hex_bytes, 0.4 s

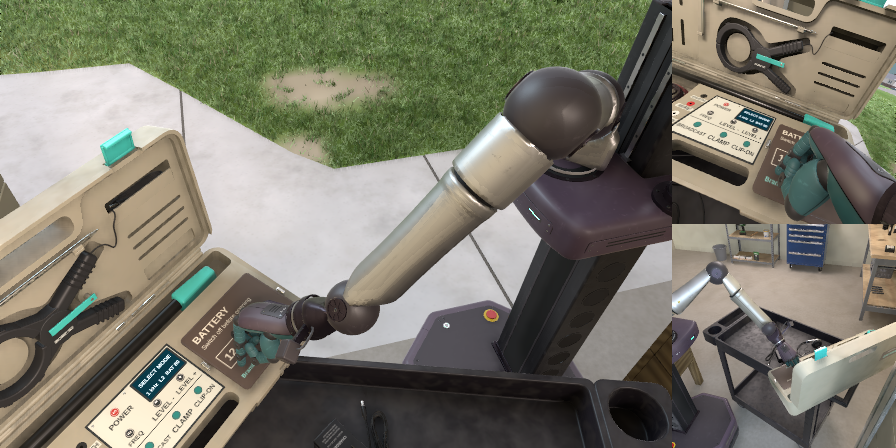R -151 753 422, -35 91 -20, -81 -19 55, 0, tips 21 44 81, 18 48 125, 6 43 75, -10 40 66, -22 39 60. Camera 1667, 0 72 70, 100 0 0

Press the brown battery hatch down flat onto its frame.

7EB7FF83F800800800FFF800800800800800800800800800800800800800800800
